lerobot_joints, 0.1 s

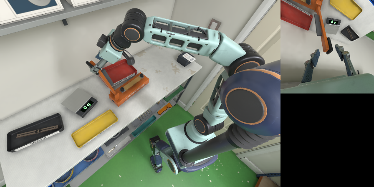R joints -2 10 62 80 -21 57 1, 390 471 465, 44 47 -77, -86 47 -20, 65. Torso joints 328. Base. Camera -80 453 873, 52 -23 -82, -32 -94 6
{"j1.pos": -2.5, "j2.pos": 9.8, "j3.pos": 61.6, "j4.pos": 80.2, "j5.pos": -20.8, "j6.pos": 56.7, "j7.pos": 0.5, "grip.pos": 47, "t1.pos": 328.3, "forward.pos": 0.0, "left.pos": 0.0, "turn_left.pos": 0.0}

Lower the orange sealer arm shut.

{"j1.pos": -5.1, "j2.pos": 13.8, "j3.pos": 61.5, "j4.pos": 81.1, "j5.pos": -26.7, "j6.pos": 54.1, "j7.pos": 4.2, "grip.pos": 47, "t1.pos": 328.9, "forward.pos": 0.0, "left.pos": 0.1, "turn_left.pos": 0.0}
